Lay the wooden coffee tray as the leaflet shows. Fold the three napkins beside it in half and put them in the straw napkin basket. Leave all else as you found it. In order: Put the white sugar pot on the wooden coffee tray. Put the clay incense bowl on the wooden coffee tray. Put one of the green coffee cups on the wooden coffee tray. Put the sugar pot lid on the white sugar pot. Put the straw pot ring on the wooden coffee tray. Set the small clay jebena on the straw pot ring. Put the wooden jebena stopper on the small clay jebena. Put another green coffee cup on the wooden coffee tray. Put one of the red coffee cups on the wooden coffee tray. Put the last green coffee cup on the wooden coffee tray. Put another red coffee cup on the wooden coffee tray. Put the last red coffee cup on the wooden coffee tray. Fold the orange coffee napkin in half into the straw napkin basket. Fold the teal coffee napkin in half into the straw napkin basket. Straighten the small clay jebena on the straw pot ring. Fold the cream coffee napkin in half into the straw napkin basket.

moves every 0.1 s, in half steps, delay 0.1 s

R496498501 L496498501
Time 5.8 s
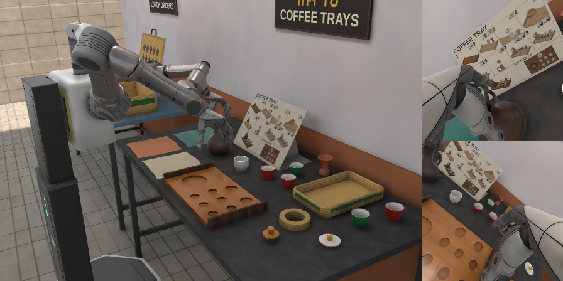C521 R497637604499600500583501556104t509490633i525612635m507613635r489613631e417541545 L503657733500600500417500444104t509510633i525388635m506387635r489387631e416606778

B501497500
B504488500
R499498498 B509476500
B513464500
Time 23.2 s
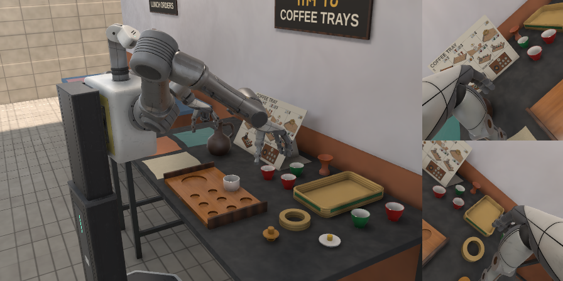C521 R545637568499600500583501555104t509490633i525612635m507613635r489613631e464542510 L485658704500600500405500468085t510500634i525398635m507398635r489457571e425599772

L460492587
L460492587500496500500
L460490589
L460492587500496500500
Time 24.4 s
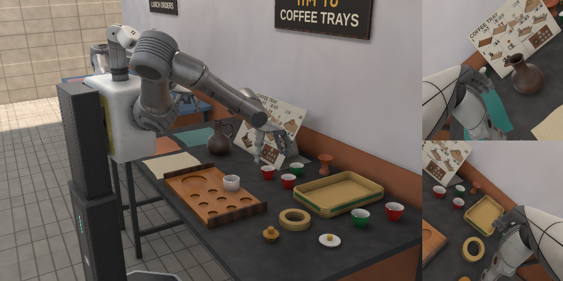C521 R544637568499600500583501555104t509490633i525612635m507613635r489613631e465542510 L461653759500600500408500462085t510500634i525398635m507398635r489457571e358581771

L462492582500496500500
L466492575
L470494563
L477496546502498499500
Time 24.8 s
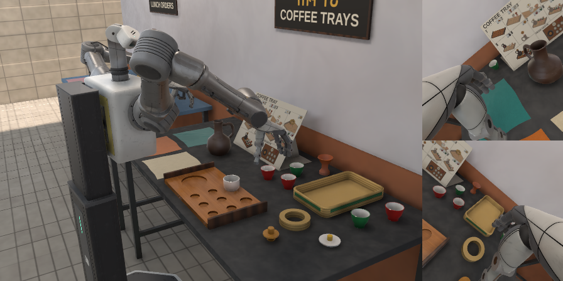C521 R544637568499600500583501555104t509490633i525612635m507613635r489613631e465542510 L454651776500600499408500460085t510500634i525398635m507398635r489457571e348577767

L485496530
L492496515
L496498506
hold
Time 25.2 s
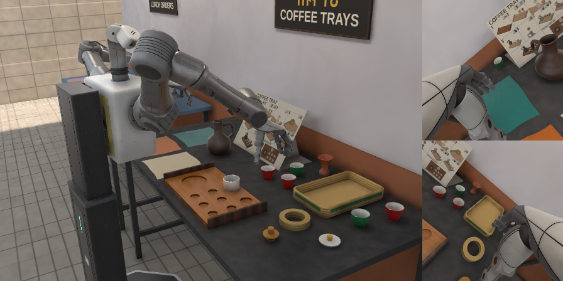C521 R544637568499600500583501555104t509490633i525612635m507613635r489613631e465542510 L452651782500600500409500459085t510500634i525398635m507398635r489457571e346576765

hold
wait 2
L499498496
hold
L499498496
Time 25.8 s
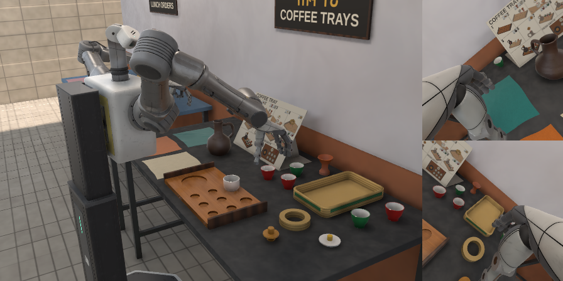C521 R544637568499600500583501555104t509490633i525612635m507613635r489613631e465542510 L452651782500600500409500459085t510500634i525398635m507398635r489457571e346576765

hold
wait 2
R500498500
R508496506503498497500
R525492517506496494500
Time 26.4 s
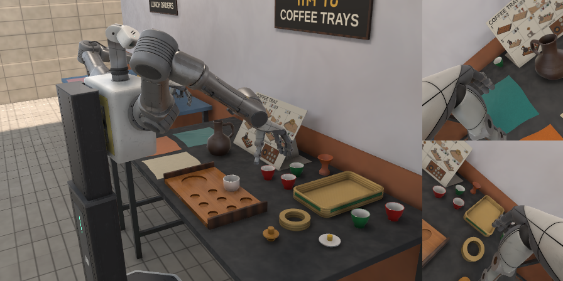C521 R545637569499600500583500555104t509490633i525612635m507613635r489613631e465542510 L452651782500600500409500459085t510500634i525398635m507398635r489457571e346576765

R544486530511492488500e535518490
R563480542516490484500e547526489
R579474554518490479500e561538486
R594466561521490474500e571550485
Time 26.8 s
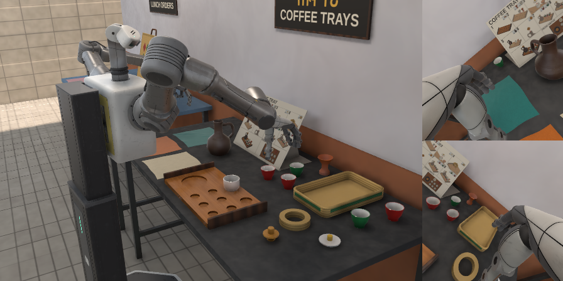C521 R556633577508599510579488560104t509490633i525612635m507613635r489613631e471546508 L452651782500600500409500459085t510500634i525398635m507398635r489457571e346576765

R610460569523490469500e582560487
R622458569523496467500
R633458569520502466500
R640462571518506466500e611584516
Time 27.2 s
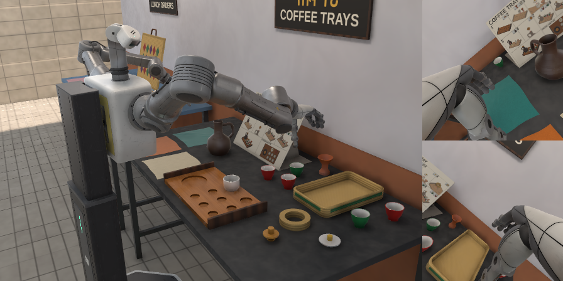C521 R581625591527593525571463560104t509490633i525612635m507613635r489613631e488557506 L452651782500600500409500459085t510500634i525398635m507398635r489457571e346576765

R639472569515510470500
R634488567509514478500
R625504570504518486500e614594557
R610524577496518495500e611588574
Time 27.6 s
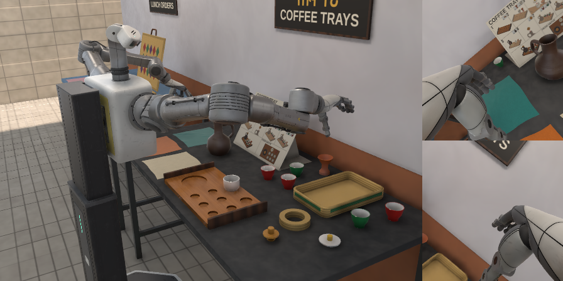C521 R610621606544585531568447551104t509490633i525612635m507613635r489613631e510575511 L452651782500600500409500459085t510500634i525398635m507398635r489457571e346576765

R589542584489514504500e603582586
R566566590485508511500e593580595
R539576599481502519500e584574605
R512584606477496525500e572566607
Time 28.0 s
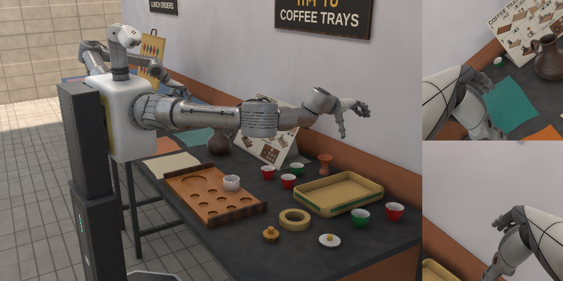C521 R628633623540589521574455550104t509490633i525612635m506613635r489613631e531591528 L452651782500600500409500459085t510500634i525398635m507398635r489457571e346576765

R488584609475488527500e560560609
R467578610478480529500e548554604
R453570604480476528500e537542597
R445558594483474525500e527530586
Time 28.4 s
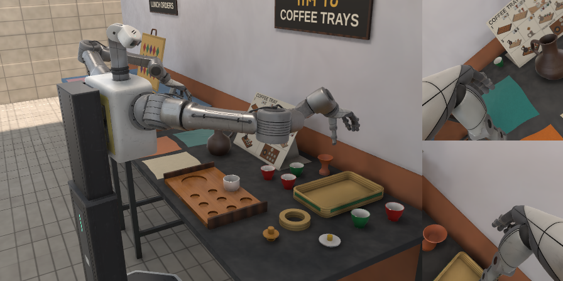C521 R624650646518598509575480563104t509490633i525612635m506613635r489613631e544603549 L452651782500600500409500459085t510500634i525398635m507398635r489457571e346575765

R445546582486474522500e519528576
R450532565491478518500e515520564
R459524548494482515500e511516551
R474512528496488508500e504512530
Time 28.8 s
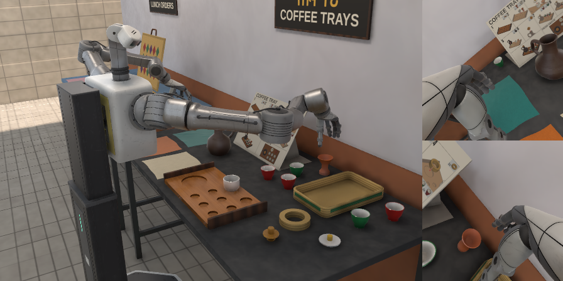C521 R613660662503600501564497577104t509490633i525612635m506613635r489613631e548609564 L452651782500600500409500459085t510500634i525398635m507398635r489457571e345575765

R487502511
hold
R499498496501500502500
hold
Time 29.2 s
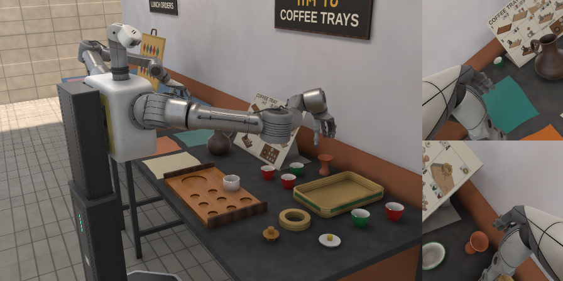C521 R610661664500600500561500579104t509490633i525612635m506613635r489613631e549610568 L452651782500600500409500459085t510500634i525398635m507398635r489457571e345575765

hold
hold
Rr499486501
Rr499458493
Ri501500500r500435464
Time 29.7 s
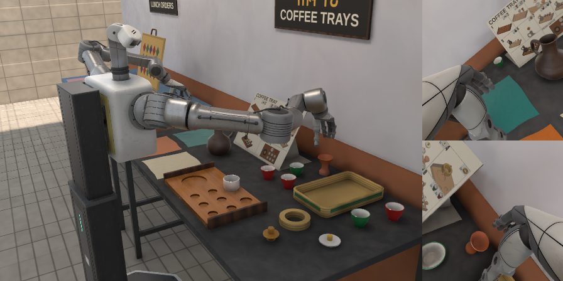C521 R610661664500600500561500579104t509490633i525612635m506613635r488610632e549610568 L452651782500600500409500459085t510500634i525398635m507398635r489457571e345575765

Rr501448445
Rr502474453
hold
Rr501499493
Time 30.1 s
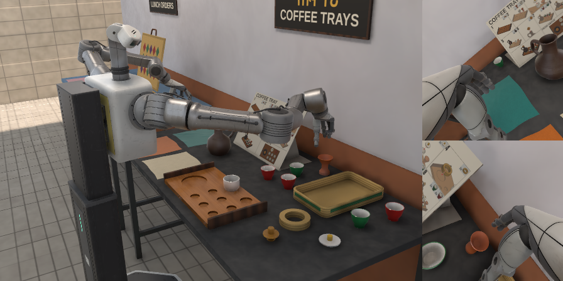C521 R610661664500600500561500579104t509490633i526612635m506613635r489544581e549610568 L452651782500600500409500459085t510500634i525398635m507398635r489457571e345575765

Rt500503501i500499500m500499500r500501495
R503502503t501506501i500495501m500496500r500501496
R508508510i500494500m500495500
R515516518t501504500i500494500m500495500
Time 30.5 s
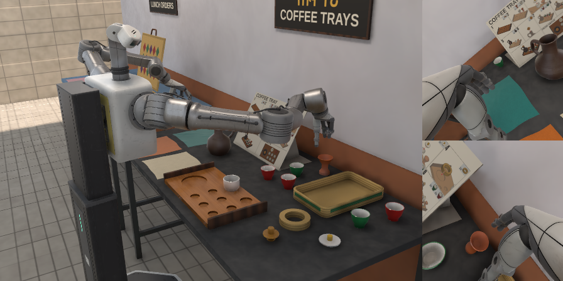C521 R610662665500600500561500579102t509493634i526610635m506611635r489544572e549610568 L452651782500600500409500459085t510500634i525398635m507398635r489457571e346575765

R520524527t501503500i500496500m500495500
R524530534499500498500t501503500i500497500m500495500
R527534537t500507501i500496501r500500499
R526540533t500499500i500501500m500499500r500499500
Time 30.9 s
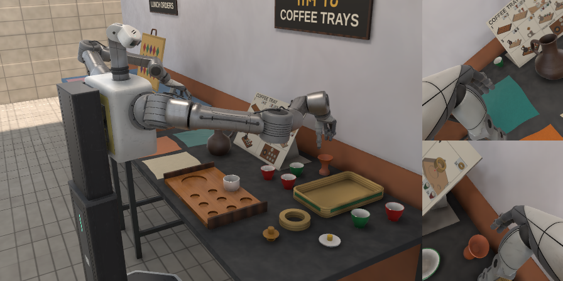C521 R615667670499600500561500579090t510498634i526604636m506605635r489544571e550613577 L452651782500600500409500459085t510500634i525398635m507398635r489457571e346575765

R521548525t500501500i500499500m500499500r500499500
R511554515t500514500i499493500m500492500r500500498
R504558507t501529500i499485501m500485500r500500497
R500556500t500496499i500502500m500501500r500500501
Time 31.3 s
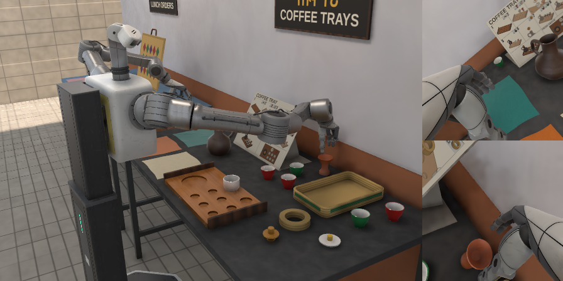C521 R619677676500600500561501579082t511503635i525600636m506601635r489543571e549619587 L452651782500600500409500459085t510500634i525398635m507398635r489457571e345575765

R499548496t498487499r500500502
R499536498
R499526498t499493499
R497514499
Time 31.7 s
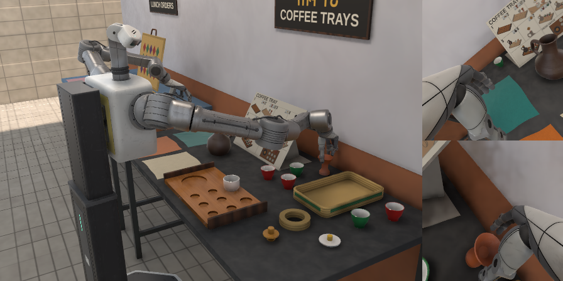C521 R620687677500600500561500579084t511502634i525602636m506602635r489543571e548624589 L452651782500600500409500459085t510500634i525398635m507398635r489457571e345575765

R497504497
hold
hold
hold
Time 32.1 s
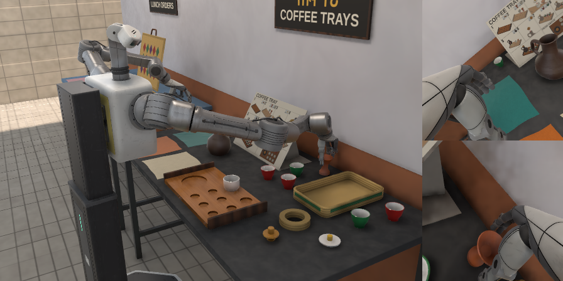C521 R620689677500600500561500579087t510499634i525602636m506602635r489543571e547626590 L452651782500600500409500459085t510500634i525398635m507398635r489457571e345575765

hold
hold
R497496497
hold
R499496496
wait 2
Rt500502500i500499500m500498500
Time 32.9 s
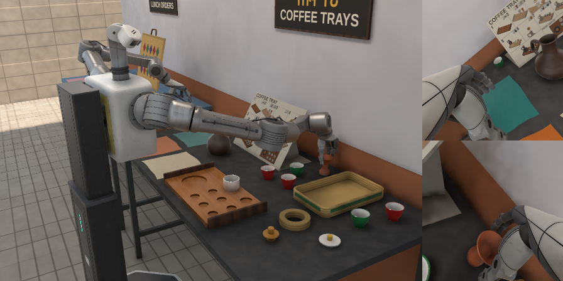C521 R620689676500600500561500579087t510500634i525602636m506602635r489543571e547625589 L452651782500600500409500459085t510500634i525398635m507398635r489457571e345575765

Rt501505500i500497500m500495500
hold
Rt501505500i500497500m500495500
Rt501505500i500497500m500495500
Rt501505500i500497500m500495500
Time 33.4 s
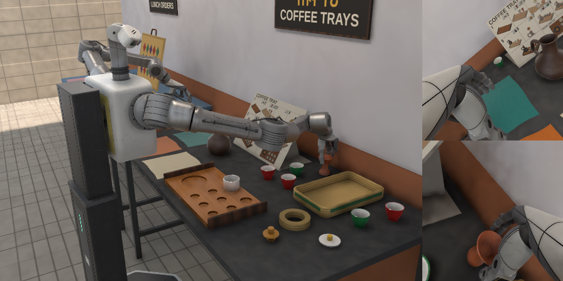C521 R620689676500600500561500579076t511505634i525599636m506596635r489543571e547625589 L452651782500600500409500459085t510500634i525398635m507398635r489457571e345575765

Rt501505500i500497500m500495500
Rt501504500i500497500m500495500
Rt501504500i500497500m500495500
Rt501504500i500497500m500495500
